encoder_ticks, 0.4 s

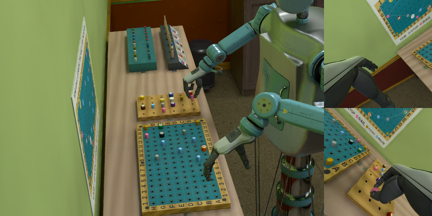R joints -62 55 31 112 41 -24 26, 259 -519 80, 6 -1 -100, 98 -17 6, 3, tips 15 32 124, 16 58 126, 6 44 67. L joints 88 84 -80 129 66 -69 50, 416 344 328, 0 0 -100, -100 0 0, 96, tips 15 12 123, 21 -106 124, 4 -106 125. Torso joints 439. Base. Camera 815 1382 1189, -18 -84 -51, -97 25 -6
1342,2670,2405,3321,2515,1772,2340,3,15,32,124,16,58,126,6,44,67,3052,3001,1133,3519,2794,1262,2615,96,15,12,123,21,-106,124,4,-106,125,439,0,0,2048

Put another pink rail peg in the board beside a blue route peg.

1558,2557,2258,3463,2322,1538,2410,0,16,40,122,17,50,123,6,44,64,3053,3001,1134,3520,2795,1261,2615,96,15,12,123,21,-106,124,4,-106,125,439,0,0,2048
